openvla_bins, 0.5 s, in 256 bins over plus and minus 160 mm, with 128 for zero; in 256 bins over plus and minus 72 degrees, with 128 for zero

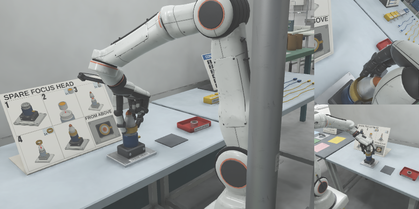R -102 77 1181, 5 95 31, 48 -29 83, 50, tips 20 31 176, 34 102 178, 9 102 178, -15 61 79, -31 59 72. Base. Camera 543, -5 -95 -30

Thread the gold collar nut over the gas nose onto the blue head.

128 128 129 134 219 156 65 128 128 128 128 128 128 128 128 128 128 128 128 128 128 128 128 128 128
